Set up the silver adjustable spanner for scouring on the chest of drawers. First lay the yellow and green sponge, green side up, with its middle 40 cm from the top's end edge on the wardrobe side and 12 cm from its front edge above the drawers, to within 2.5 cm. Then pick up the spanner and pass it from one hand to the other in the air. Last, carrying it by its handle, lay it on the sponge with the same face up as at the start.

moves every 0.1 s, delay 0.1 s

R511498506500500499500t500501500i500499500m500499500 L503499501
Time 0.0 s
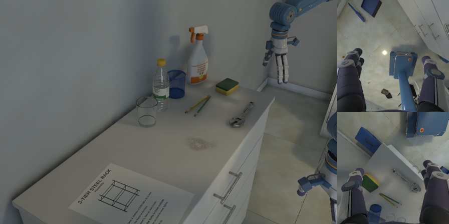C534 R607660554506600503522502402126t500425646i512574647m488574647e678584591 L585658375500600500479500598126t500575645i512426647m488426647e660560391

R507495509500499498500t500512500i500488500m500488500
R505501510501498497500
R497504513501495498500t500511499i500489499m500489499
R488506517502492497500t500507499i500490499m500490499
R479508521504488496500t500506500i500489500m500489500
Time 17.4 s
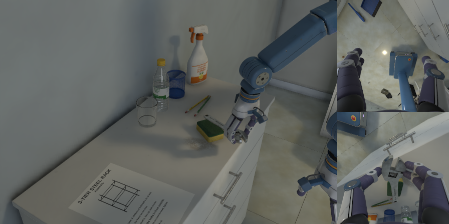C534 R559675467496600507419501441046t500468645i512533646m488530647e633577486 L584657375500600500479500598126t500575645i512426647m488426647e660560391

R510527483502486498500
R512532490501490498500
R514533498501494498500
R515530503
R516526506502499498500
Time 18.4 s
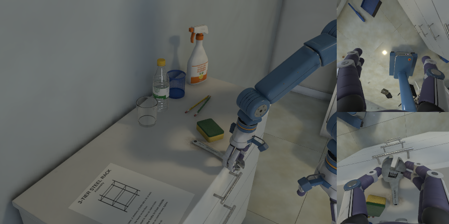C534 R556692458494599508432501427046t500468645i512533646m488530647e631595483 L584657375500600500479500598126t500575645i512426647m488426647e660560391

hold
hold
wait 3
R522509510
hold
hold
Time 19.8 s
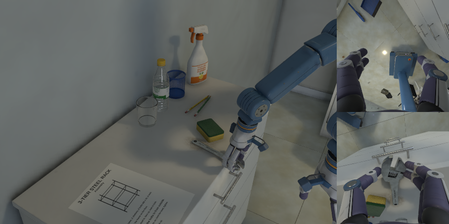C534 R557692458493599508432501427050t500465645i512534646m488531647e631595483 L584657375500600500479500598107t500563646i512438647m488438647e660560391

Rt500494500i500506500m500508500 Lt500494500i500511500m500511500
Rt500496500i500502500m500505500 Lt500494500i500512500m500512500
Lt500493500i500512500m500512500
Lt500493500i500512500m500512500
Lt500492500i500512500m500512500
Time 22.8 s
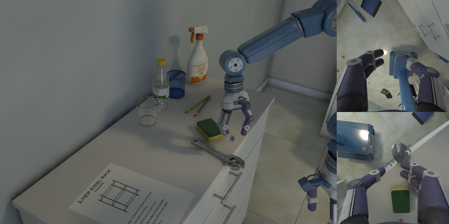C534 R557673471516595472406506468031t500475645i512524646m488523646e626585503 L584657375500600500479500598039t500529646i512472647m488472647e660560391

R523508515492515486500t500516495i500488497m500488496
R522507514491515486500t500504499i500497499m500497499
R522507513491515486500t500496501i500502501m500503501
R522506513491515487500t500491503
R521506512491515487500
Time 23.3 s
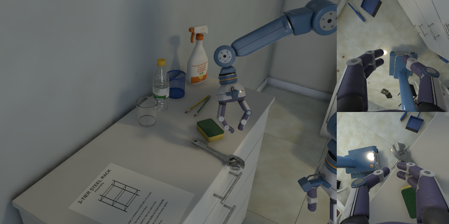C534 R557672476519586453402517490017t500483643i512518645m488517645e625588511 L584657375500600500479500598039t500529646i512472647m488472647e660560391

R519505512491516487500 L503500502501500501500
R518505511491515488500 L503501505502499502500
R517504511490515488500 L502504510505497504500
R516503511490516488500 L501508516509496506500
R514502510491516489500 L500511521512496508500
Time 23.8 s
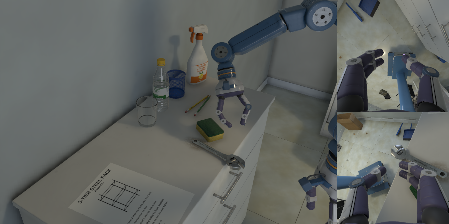C534 R557670482515572433406533513027t500477645i512521646m488521646e625588522 L584659378497600505476494597039t500529646i512472647m488472647e660559391

R512501510491516489500 L500513524514495510500
R509500510491515490500 L500514526515494511500
R508498511491515491500 L500514526516494510500
R506497511490516491500 L500514526516494511500
R504497511490515492500 L500514525516494511500
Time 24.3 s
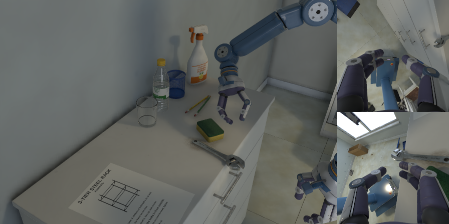C534 R558669486506559420417548529027t500477645i512521646m488521646e626587529 L583666390481594527471468590039t500529646i512472647m488472647e661559389

R504497512491515492500 L501514525516493511500
R504496511491515492500 L500514525516494510500
R503496511491515492500 L500513525516494510500
R503496512491516491500 L501514525516494511500
R504496512491516491500 L500514525516493511500
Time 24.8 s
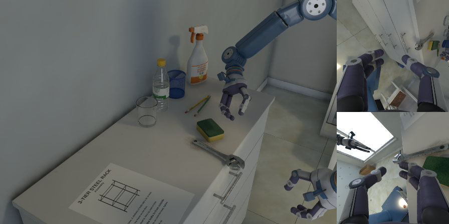C534 R558667491491544411435565539027t500477645i512521646m488521646e628585537 L582673403462579548469440574039t500529646i512472647m488472647e659563387

R504496512491515492500 L500514525516493511500
R503496512491515492500 L500514525516494511500
R503496512491515491500 L500514526516494511500
R503496513491515491500 L499514526516493511500
R503496513491516492500 L498514526515493511500
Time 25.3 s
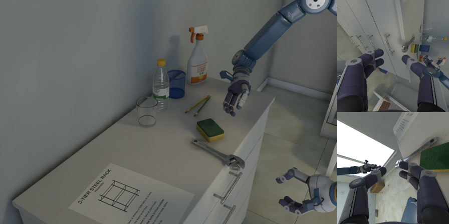C534 R559666496472531409458581541027t500477645i512521646m488522646e631583545 L581680415444555562475418551039t500529646i512472647m488472647e654575388

R503496513491515492500 L498514527515494511500
R504496514491515491500 L498514529516494511500
R503495514491515491500 L496515530516494511500
R503494515490516492500 L493516533516493511500
R503495515491515492500 L490514534514494510500
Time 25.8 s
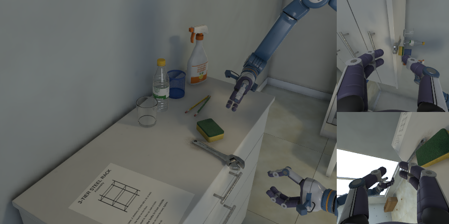C534 R559664502451522415481592534027t500477645i512521646m488522646e635582553 L578688430429525565487404523039t500529646i512472647m488472647e648595396

R504495515492513492500 L487513536513495509500
R504495514493512493500 L485510534511496507500
R503495513494510494500 L484505528508497504500
R503496511496508496500 L486500520504498502500
R502496508497505497500 L489498513
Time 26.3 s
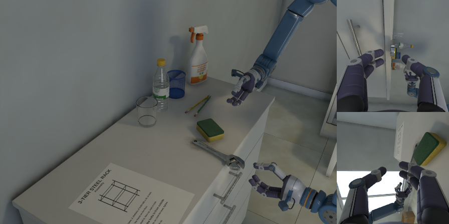C534 R559662509435517425500598522027t500477645i512521646m488522646e640580561 L570694446422501562499400501039t500529646i512472647m488472647e649617408

R502497505498503498500 L494498508
L499498503500500500500
R503499503
hold
hold
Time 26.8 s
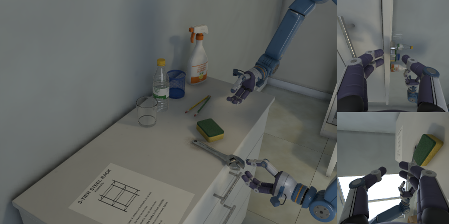C534 R559661510432516428504598518027t500477645i512521646m488522646e641580562 L566695450421500561500400500039t500529646i512472647m488472647e650620411

hold
hold
R501498502 L504497501
hold
R501498503
hold
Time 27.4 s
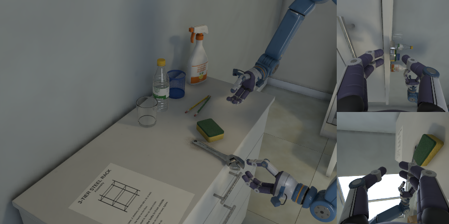C534 R559661510432516428504598518027t500477645i512521646m488522646e641580562 L567694450421500561500400500039t500529646i512472647m488472647e650619411

hold
L500498504
L496497507
L492497512500501500500
L488497515t500495500i500505500m500505500
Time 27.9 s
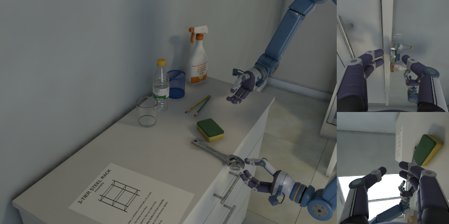C534 R559661510432516428504598518027t500477645i512521646m488522646e641580562 L564694452421500561500400500039t500529646i512472647m488472647e650621412

L488497515
L492497512501501500500t500495500i500505500m500505500
L496496509t500497499
L499497506t500490497i500507498m500507498
Lt500496499i500503499m500503499
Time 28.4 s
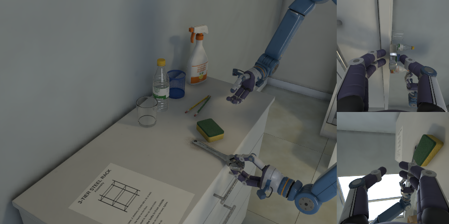C534 R559661510432516428504598518027t500477645i512521646m488522646e641580562 L558695457422500562500400499026t500522645i512478646m488478646e652626414

L505496502t500492498i500507498m500507498
Lt500504502i500499501m500499501
Lt500499501i500502501m500502501
Lt500499501i500502501m500502501
Lt500496501i500504501m500504501
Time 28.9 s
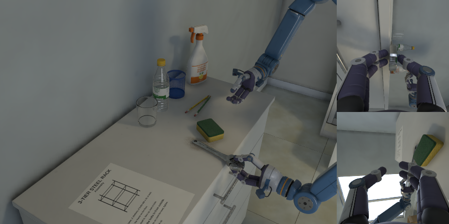C534 R559661510432516428504598518027t500477645i512521646m488522646e641580562 L558695457422500562500400500020t500519645i512481646m488481646e652626414

Lt500496500i500504500m500504500
Lt500496500i500505500m500505500
Lt500495500i500505500m500505500
Lt500500501i500501500m500501500
Lt500491496i500507497m500507497
Lt500482490i500515493m500515493
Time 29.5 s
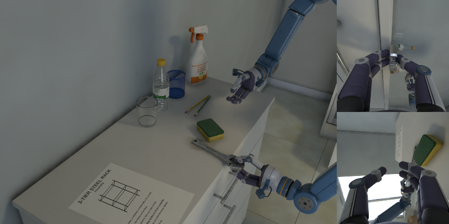C534 R559661510432516428504598518027t500477645i512521646m488522646e641580562 L558695457422500562500400500011t500514646i512486647m488486647e652626414

Lt500475485i500520490m500520490
Lt500477487
Lt500476487i500520491m500520491
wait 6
L505490502
L505482502
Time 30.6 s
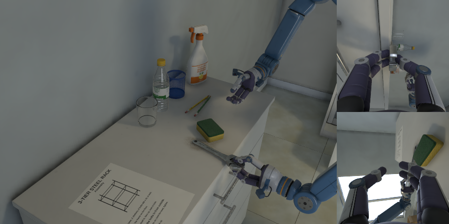C534 R559661510432516428504598518027t500477645i512521646m488522646e641580562 L558695457422500562500400500008t500512644i512487646m488487646e652625414

L504470502
R502498502 L505461504501501501500
R500499500 L506457508505504501500
R497500496 L509459512509507502500
R491501489 L510466515511509503500
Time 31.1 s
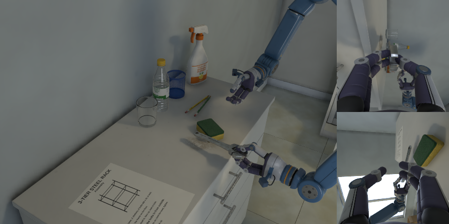C534 R559661510432516428504598518027t500477645i512521646m488522646e641580561 L559681458423499563500400498008t500512645i512487646m488487646e649611416

R486502484501501501500 L511474516512509503500
R486502483 L510483514511508502500
R488501485 L509486512509507502500
R493500491500501500500 L508489509506505502500
R497499496 L507492506504503502500
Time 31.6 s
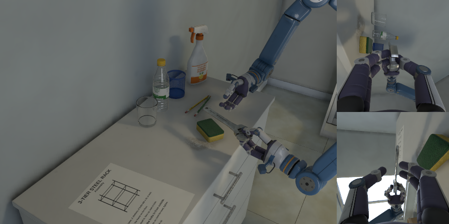C534 R550663501432516428503598519027t500477645i512521646m488522646e633581548 L563669466433484572501402479008t500512645i512487646m488487646e649608418

R500499499 L505495504
R501499501 L504496502502501501500
hold
hold
hold
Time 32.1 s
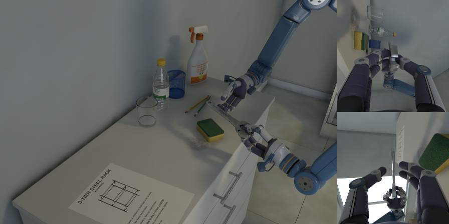C534 R549663500432515429503598518027t500477645i512521646m488522646e632581547 L563668466435481573502403476008t500512645i512487646m488487646e649609418

R499500499500500500500
R495501495499500500500t500505500i500496500m500495500
R491502490499499499500
R490503488499499499500i500496500
R493502490t500503499
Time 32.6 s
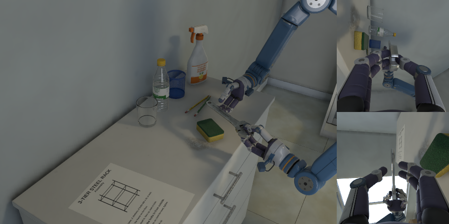C534 R547664498432515428503598517021t500480645i512519646m488519646e630583543 L563668466435481573502403476008t500512645i512487646m488487646e649609418

R497501495499500500500t500508497i500494498m500494498
R499499499t500502500i500499500m500498500
Rt500505499i500496499m500495499
Rt500496502i500502501m500502501
Rt500502501i500497501m500497501
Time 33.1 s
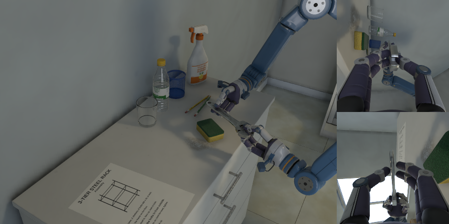C534 R543665495433514427504599516010t500486644i512515646m488513646e628585538 L563668466435481573502403476008t500512645i512487646m488487646e649609418

R503498502t500502501m500497501
Ri500496500
Rt500504500i500495500m500495500
Rt500504500i500495500m500494500
Rt500499500i500495500m500499500
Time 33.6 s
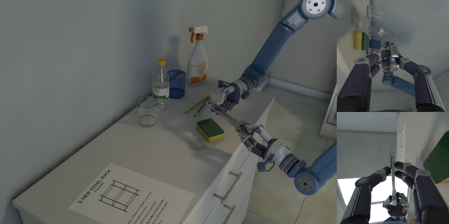C534 R544664495433514427504599516005t500488646i512511647m488510647e628585538 L563668466435481573502403476008t500512645i512487646m488487646e649609418

Rt500505498i500497499m500495498
Rt500515493i500490495m500488494
Rt500525487i500484492m500482491
Rt500526485i500482490m500480489
Ri500481491m500480490
hold
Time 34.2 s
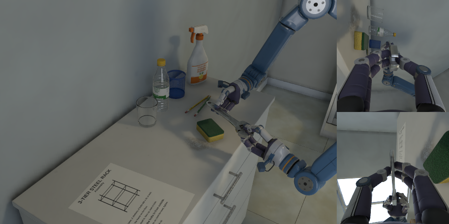C534 R544665495433514427504599516002t500490645i512509646m488509646e628585538 L563668466435481573502403476008t500512645i512487646m488487646e649609418

Ri500481491
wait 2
Lt500487494i500510496m500510496
Lt500501500i500501500m500501500
Lt500502500i500498500m500498500
Lt500504500i500496500m500496500
Lt500510500i500489500m500489500
L503498502500500500500t500513500i500486500m500487500
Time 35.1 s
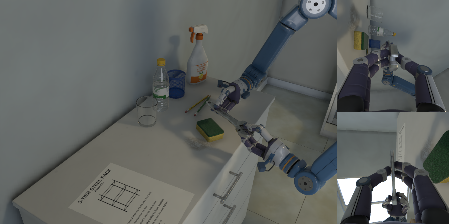C534 R544665495433514427504599516002t500490645i512509646m488509647e628585538 L563668466435481573502403476015t500516645i512484646m488483646e649609418

Lt500510500i500486500m500487500
Rm500478489 L504497502i500493500m500491500
Li500500501m500494499
Li500503500m500501500
Lm500504500
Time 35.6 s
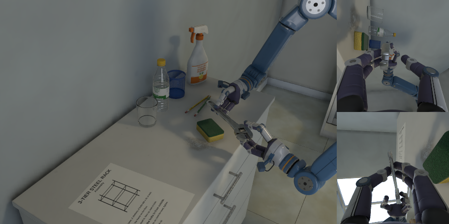C534 R544665495433514427504599516002t500490645i512508646m488510647e628585538 L563668466434481573502403476040t500527645i512471647m488468646e649609418

Lm500505501
Li500502500m500504500
hold
L506498499t500513500i500488500m500488500
L510499495t500517500i500484500m500480499
L516499487i500485500m500481499
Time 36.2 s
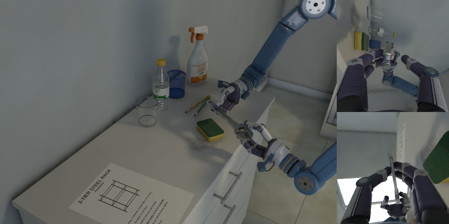C534 R544665495433514427504599516002t500490645i512508646m488510647e628585538 L564668466434481573502403476040t500529645i512472647m488471647e649609418

L522499478m500491500
R502499502500501499500 L527493471m500499500
R501500505500502498500 L529484464
R500501509501503497500 L528476463m500502500
R498503513501504495500 L526474466
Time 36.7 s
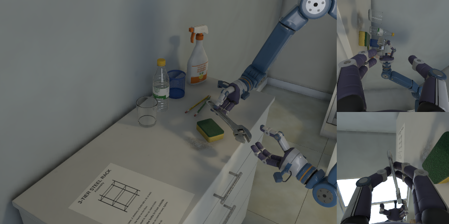C534 R543665495432515428505599516002t500490645i512508646m488511647e628585538 L573666453434481573502403477070t500544645i512458647m488456646e648601411

R496506517501506493500t500523487i500483491m500476488 L522476471
R494508522501509492500 L518480476
R493510526502511490500 L514485482
R492512527502511489500 L510490488
R493512526502510489500 L506493494
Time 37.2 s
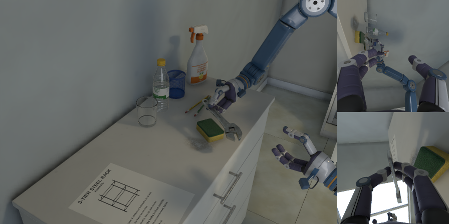C534 R540670504426525437519597517002t500490645i512508646m488511647e629584542 L583656438434481573502403477070t500544645i512458647m488456646e648588401

R494513524502510490500 L503496498500500500500
R495513521502509492500
R497515517502507493500
R499516512501505495500
R501515506 L503499501
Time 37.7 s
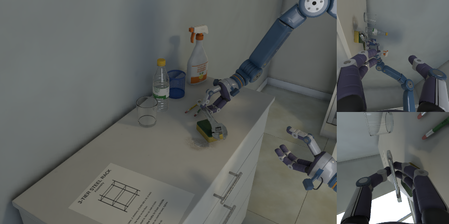C534 R535678516423539450537592516002t500490645i512508646m488511647e630586543 L584654436434481573501403477070t500544645i512458647m488456646e649586399

R503511502
R504507501
R504503501
hold
R503499501
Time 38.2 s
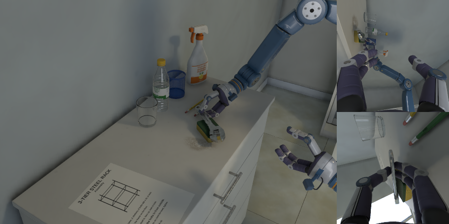C534 R535684517423541452539591515002t500490645i512509646m488510647e628591542 L584654436434481573502403477070t500544645i512458647m488456646e649586399

L502499501
hold
hold
hold
R503497501
hold
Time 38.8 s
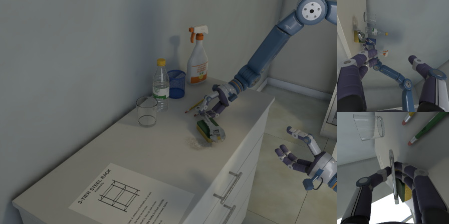C534 R535685517423541452539591515002t500490645i512509646m488510647e628591541 L584654436434481573502403477070t500544645i512458647m488456646e649587399

hold
hold
R503499501502499501500t500512495i500491496m500487495
R503501501504498502500t500499500i500499500m500499500
R503501501504498503500t500498500i500502500m500502500
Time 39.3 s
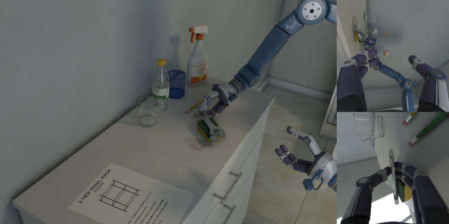C534 R535685517423541452538591517002t500490645i512509646m488510647e628591541 L584654436434481573502403477070t500544645i512458647m488456646e649587399

R503501501504498503500t500499500i500500499m500501500
Rt500498499i500501499m500502499
Rt500496500i500503500m500503500
Rt500484500i500515500m500516499
Rt500486501i500517500m500514499
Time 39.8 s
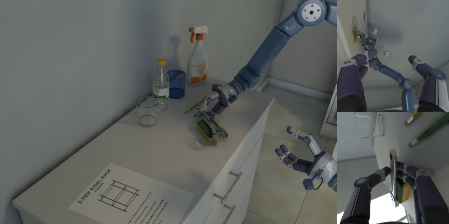C534 R535686517423541452535591521010t500486645i512513647m488514647e628592541 L584654436434481573502403477070t500544645i512458647m488456646e649587399

Ri500517499m500510499
Ri500508499
Ri500501500
R503499502i500497501
R506499504i500496501
R510499507
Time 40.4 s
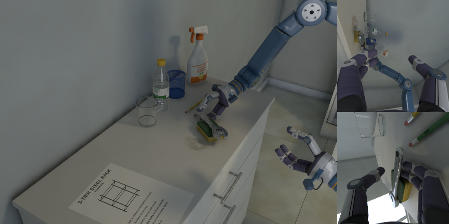C534 R535685517423541452535591521037t500473645i512528646m488526646e628592541 L584654436434481573502403476070t500544645i512458647m488456646e649587399

R517498511
R523496516
R528487520
R531478523
R532471523i500501500
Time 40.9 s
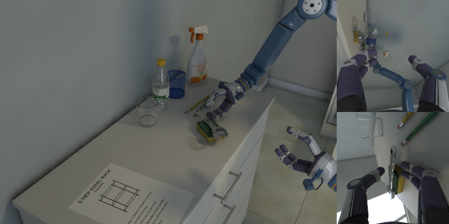C534 R544684522423541452535591521035t500473645i512525647m488526646e632587550 L584654436434481573502403476070t500544645i512458647m488456646e649587399

R531469522t500494500i500506500m500506500
R527471520t500488500i500513500m500512500
R522476519
R516482515
R511488511
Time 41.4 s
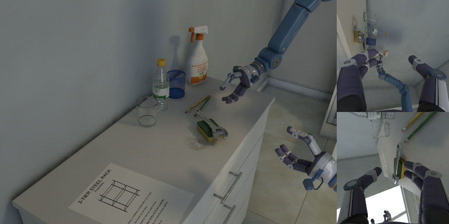C534 R557670531423541451535591521053t500464646i512534647m488534647e652580574 L584654436434481573502403476070t500544645i512458647m488456646e649587399

R507493507
hold
hold
hold
hold
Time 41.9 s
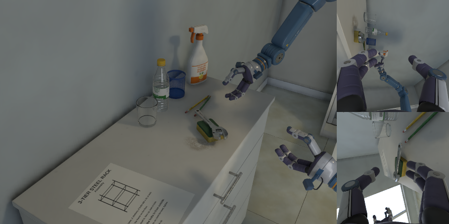C534 R559668532423541451535591521059t500461645i512538647m488537646e658581579 L584654436434481573502403476070t500544645i512458647m488456646e649587399

hold
hold
hold
hold
hold
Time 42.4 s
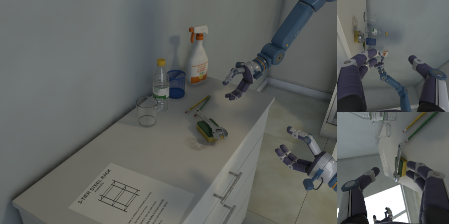C534 R559668532423541451535591521059t500461645i512538647m488537646e658581579 L584654436434481573502403476070t500544645i512458647m488456646e649587399

hold
hold
hold
hold
hold
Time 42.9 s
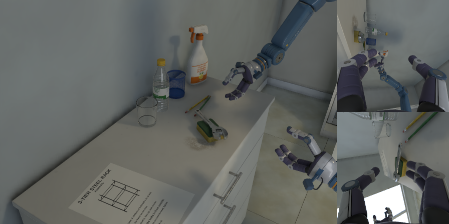C534 R559668532423541451535591521059t500461645i512538647m488537646e658581579 L584654436434481573502403477070t500544645i512458647m488456646e649587399

done
